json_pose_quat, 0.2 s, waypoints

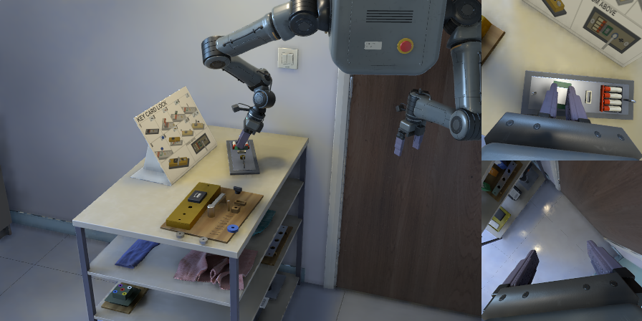R 235 -176 107, 9 7 -99, 63 -78 1, 94. L 275 469 93, -3 44 -90, 100 6 0, 20. Base. Camera -1853 307 1040, 90 7 -43, 7 -100 -1
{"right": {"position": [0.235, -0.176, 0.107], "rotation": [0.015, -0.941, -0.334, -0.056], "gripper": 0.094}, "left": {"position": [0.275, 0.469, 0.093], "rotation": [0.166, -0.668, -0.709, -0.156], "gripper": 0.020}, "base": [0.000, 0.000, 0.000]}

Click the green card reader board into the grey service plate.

{"right": {"position": [0.235, -0.175, 0.107]}, "left": {"position": [0.323, 0.472, 0.086], "rotation": [0.172, -0.649, -0.725, -0.153], "gripper": 0.010}}
